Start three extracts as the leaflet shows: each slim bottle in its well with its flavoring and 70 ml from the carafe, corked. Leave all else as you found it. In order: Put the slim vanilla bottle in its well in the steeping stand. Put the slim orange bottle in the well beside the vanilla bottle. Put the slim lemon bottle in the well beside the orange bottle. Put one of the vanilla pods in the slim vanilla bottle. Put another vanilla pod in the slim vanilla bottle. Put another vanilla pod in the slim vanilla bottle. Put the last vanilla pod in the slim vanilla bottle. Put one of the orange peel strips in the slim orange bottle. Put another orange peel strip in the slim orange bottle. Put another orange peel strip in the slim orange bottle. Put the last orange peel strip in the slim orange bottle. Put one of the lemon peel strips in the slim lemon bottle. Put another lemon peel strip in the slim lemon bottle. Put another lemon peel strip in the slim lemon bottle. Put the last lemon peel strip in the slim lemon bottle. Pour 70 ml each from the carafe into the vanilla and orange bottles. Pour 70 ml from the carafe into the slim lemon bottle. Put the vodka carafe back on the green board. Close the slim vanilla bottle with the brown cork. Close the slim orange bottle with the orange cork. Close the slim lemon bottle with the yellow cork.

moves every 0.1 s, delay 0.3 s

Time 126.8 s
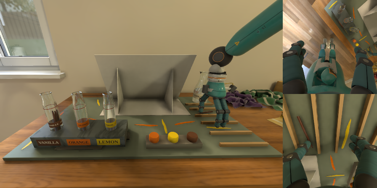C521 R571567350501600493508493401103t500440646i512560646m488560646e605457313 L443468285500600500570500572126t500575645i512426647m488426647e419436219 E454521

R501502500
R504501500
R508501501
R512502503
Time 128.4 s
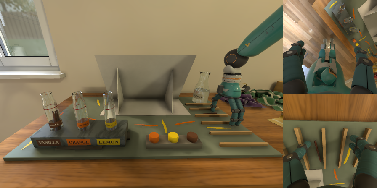C521 R590569355501600494508494401103t500439645i512560646m488560646e606455311 L443468285500600500570500572126t500575645i512426647m488426647e419436219 E454521

hold
hold
R500497500
R501493500498501500500
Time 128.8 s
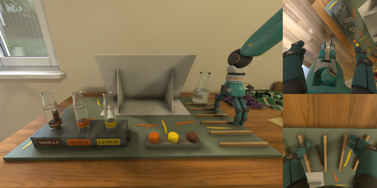C521 R593569355501600495509495401103t500439645i512560646m488560646e606455311 L443468285500600500569500572126t500575645i512426647m488426647e419436219 E454521

R500488501
R500486500
R499487500499500500500
R499490500
R500495500499500500500
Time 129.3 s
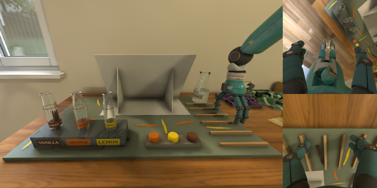C521 R593565355501600493508493401103t500440645i512560646m488560646e606451310 L443468285500600500570500572126t500575645i512426647m488426647e419435219 E454521

R500498500
R500500500
hold
Rt500497500i500503500m500503500
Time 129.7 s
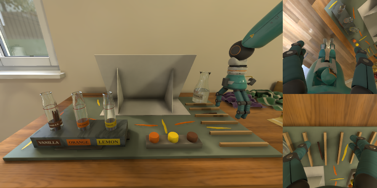C521 R593561355501600492508492401103t500440645i512560646m488560646e606450309 L443468285500600500570500572126t500575645i512426647m488426647e419436219 E454521

R497500498t500489500i500511500m500511500
R494499496t500486500i500514500m500514500
R489498492499499500500i500509500m500510500
R485497489i500504500
R482497487499499500500
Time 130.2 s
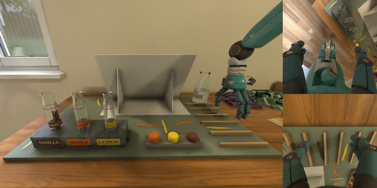C521 R592561355501600492508492401118t500432646i512567647m488567647e606450309 L443468285500600500570500572126t500575645i512426647m488426647e419436219 E454521

R481496487499498500500
R481497487499498500500
R482498487499499500500
R486501490499499500500
